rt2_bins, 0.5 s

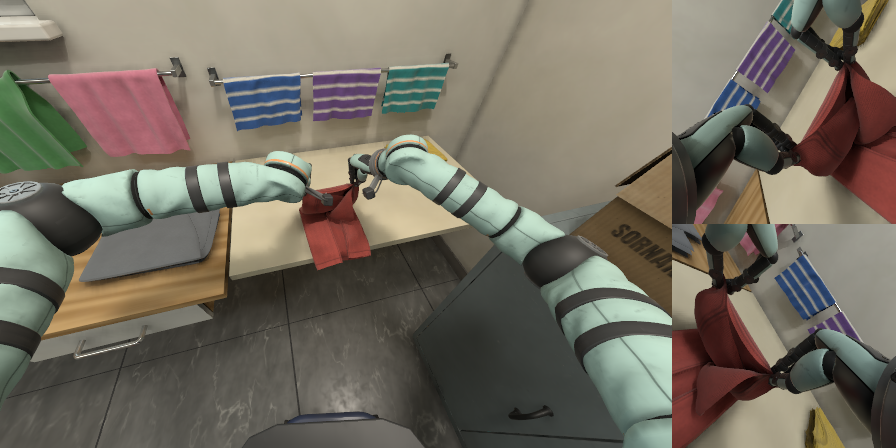R 689 -79 893, 30 7 -95, 79 53 29, 0, tips 13 31 105, 18 43 106, 2 37 105. L 660 54 894, 30 7 -95, -95 13 -28, 0, tips 13 -29 104, 18 -42 105, 6 -41 105. Base. Head -2 35. Camera 206 -4 1269, 66 -4 -75, -4 -100 1

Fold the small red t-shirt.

0 122 128 123 129 123 128 255 128 128 128 128 128 128 128 128 128 122 127 123 129 123 128 255 128 128 128 128 128 128 128 128 128 128 128 128 128 128
